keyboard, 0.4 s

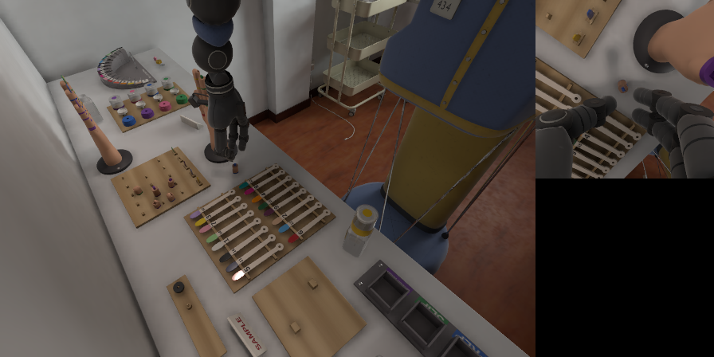R -115 494 543, 1 100 5, 32 -5 95, 20, tips 0 -22 177, 15 20 178, -15 20 178. Base. Camera 1365, -4 75 66, 100 5 0

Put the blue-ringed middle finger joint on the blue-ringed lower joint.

> d1 f29 s1 q2 x1
